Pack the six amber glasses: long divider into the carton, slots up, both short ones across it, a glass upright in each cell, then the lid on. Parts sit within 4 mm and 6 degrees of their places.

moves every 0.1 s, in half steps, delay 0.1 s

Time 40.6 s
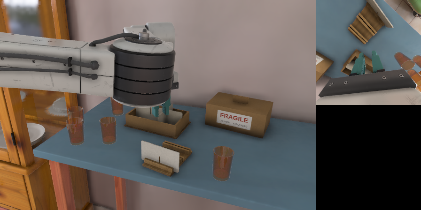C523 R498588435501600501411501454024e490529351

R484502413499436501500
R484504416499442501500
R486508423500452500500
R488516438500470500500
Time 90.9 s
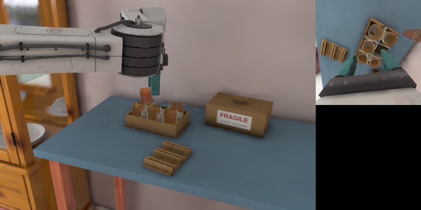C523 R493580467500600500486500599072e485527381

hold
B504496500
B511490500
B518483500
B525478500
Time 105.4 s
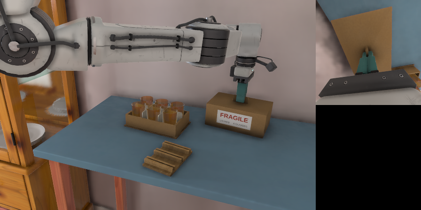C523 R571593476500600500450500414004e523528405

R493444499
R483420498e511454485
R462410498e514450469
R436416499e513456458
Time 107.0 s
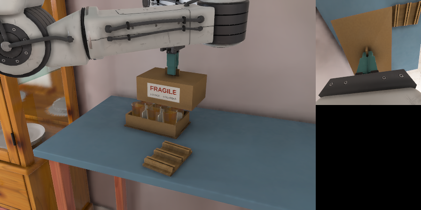C523 R506567474500600500454500411004e527513391

R462512498
R483512501501500501500
R496510502
R500506500
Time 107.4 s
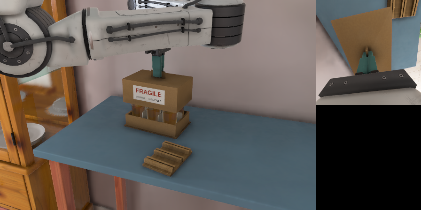C523 R496569474500600500454500411004e527516394

R501504499
hold
hold
hold
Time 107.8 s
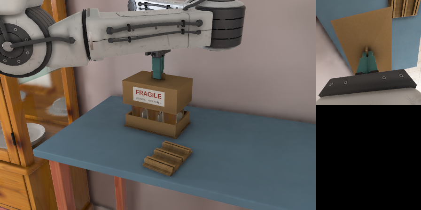C523 R497570474500600500454500411004e527516394

R500514500
R501530499
R501542499
R501542499
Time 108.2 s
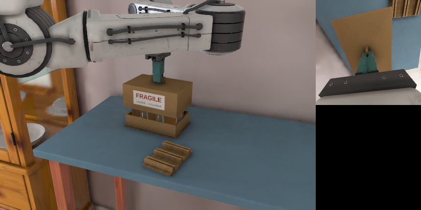C523 R497574474500600500454500411004e527518394

R499534499e500512500
R499524499
R500514500
R500510500
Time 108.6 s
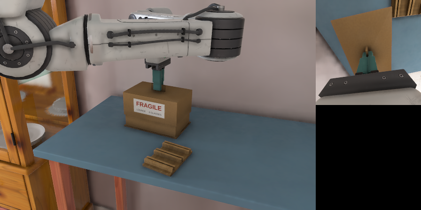C523 R497581474500600500454500411004e527522393

R500506500
hold
hold
hold
R500514500
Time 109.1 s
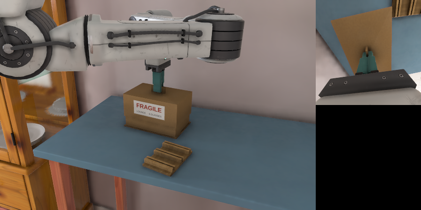C523 R497582474500600500454500411004e527523393

R500530500
R500540500
R500540500
R500530500
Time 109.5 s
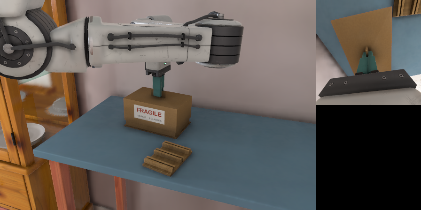C523 R497588474500600500454500411004e527526393

R499520499
R500508500
hold
hold
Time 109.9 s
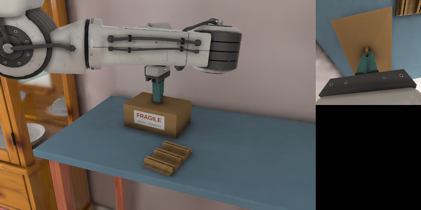C523 R496592474500600500454500411004e527529394

R501502499500500500540
R501500499500500500540
R501500499500500500540
R501500499500500500540
R501500499500500500540
R500496500500500500540
R500484500500500500540
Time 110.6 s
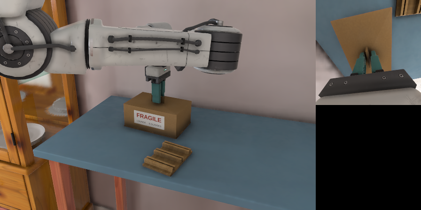C523 R497592474500600500454500411024e527529393

R500468500500500500540
R499448499500500500540e503468497
R495436493500500500540
R493432483500500500540
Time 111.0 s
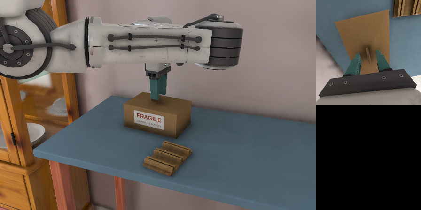C523 R497586474500600500454500411044e527525393

R491436474500500500540
R491448474500500500532e503462481
R492466479
R494482489
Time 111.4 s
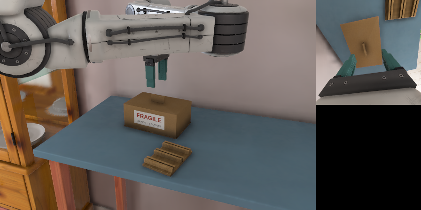C523 R495572469501600500454501411084e528516389

hold
R500500500
hold
hold
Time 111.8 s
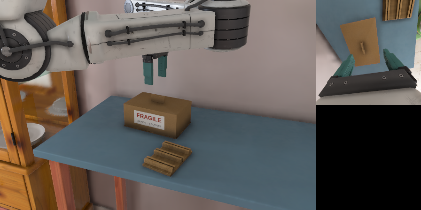C523 R495570468500600500454500411094e528515389

hold
hold
hold
hold
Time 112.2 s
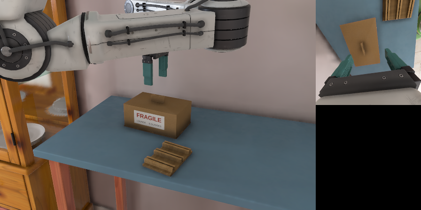C523 R495570468500600500454500411094e528515389

hold
hold
hold
hold
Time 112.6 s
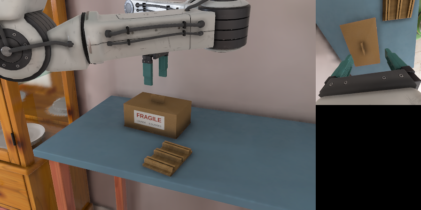C523 R495571468500600500454500411094e528516389

done
